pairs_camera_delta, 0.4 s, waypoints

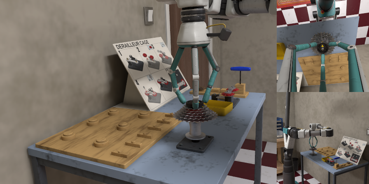R 148 24 722, 7 97 23, -92 15 -35, 50, tips 0 -31 199, 27 16 199, -27 16 199. Camera 322, -7 -97 -23

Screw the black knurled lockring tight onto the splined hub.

position x=+0 y=+0 z=+0 rotation rx=-0.5 ry=-7.6 rz=-2.2 grip=-3 thumb thumb_x=+0 thumb_y=+3 thumb_z=+0 index index_x=-3 index_y=-2 index_z=+0 middle middle_x=+2 middle_y=-2 middle_z=+0
